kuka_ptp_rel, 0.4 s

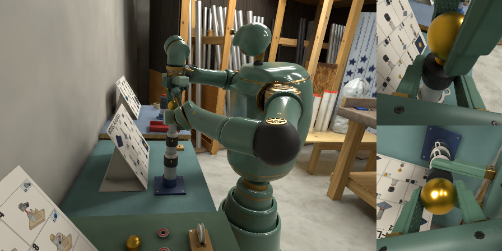R joints 102 -7 -67 81 -152 149 173, 422 89 357, 1 -1 -100, -56 83 -2, 42. L joints 92 68 -92 131 126 -23 -34, 421 87 310, 22 -91 -35, -97 -24 1, 39. Torso joints 288. Base. Camera 433 919 575, -8 -94 -33, -100 6 7

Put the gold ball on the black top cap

R: PTP_REL {A1 -1.22, A2 -0.78, A3 1.37, A4 -0.41, A5 -5.00, A6 3.82, A7 -1.02}
R: GRIP(32.5)
L: PTP_REL {A1 -0.09, A2 -0.01, A3 0.08, A4 -0.09, A5 0.18, A6 -0.06, A7 -0.17}
L: GRIP(0.1)
